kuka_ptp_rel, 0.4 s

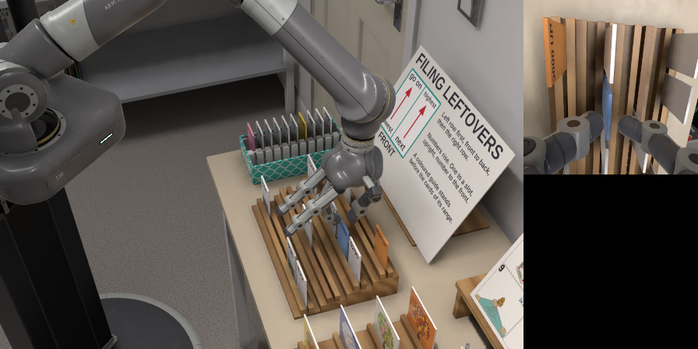R joints -59 60 -47 85 25 71 112, 589 282 940, -7 -8 -99, -66 -75 11, 13, tips 0 -19 176, 30 125 157, 0 17 178, -30 122 159. Torso joints 858. Base. Camera 1039 -619 1946, -43 61 -67, 84 54 -5

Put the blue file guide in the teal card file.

PTP_REL {A1 -0.01, A2 1.61, A3 -0.19, A4 -0.04, A5 1.97, A6 -0.81, A7 -0.69}
GRIP(13.1)
